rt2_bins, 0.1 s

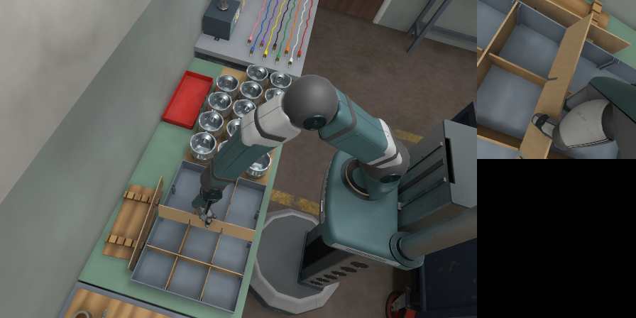R 447 171 105, -53 20 -82, 79 -23 -57, 0, tips 40 50 118, 20 38 114, 5 43 114. Base. Camera 390 491 1069, 3 -51 -86, -96 -27 12

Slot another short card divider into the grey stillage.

0 128 128 134 128 128 128 255 128 128 128 128 128 128 128 128 128 128 128 128
